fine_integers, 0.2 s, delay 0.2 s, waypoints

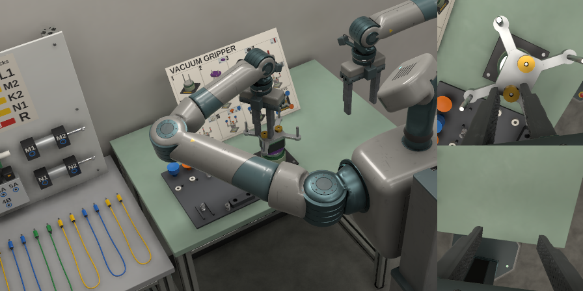R 446 -101 178, 0 0 -100, 9 -100 0, 84. L 515 196 137, 0 0 -100, -78 -62 0, 32. Base. Camera -774 725 1355, 71 -21 -67, -37 -92 -11
44559,-10098,17833,-31369,-1342,42,8386,51494,19619,13729,-28252,13687,45,3230,0,0,0

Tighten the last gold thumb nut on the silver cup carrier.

44540,-10069,17859,-31348,-1322,-34,8386,51420,19650,13706,-28990,12065,59,3230,-8,-10,4
